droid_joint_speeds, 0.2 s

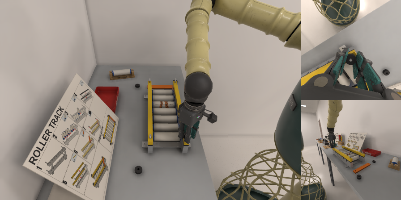R joints 102 20 68 126 -91 -69 -51, 491 79 106, 0 0 -100, 42 91 0, 24. Torso joints 688. Base. Camera 466 578 665, 26 -73 -63, -93 -36 2

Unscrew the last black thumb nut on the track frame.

[0.03, 0.00, -0.01, 0.01, 0.03, 0.03, -1.96, 1.00, -0.004, 0.000, 0.000, 0.00]
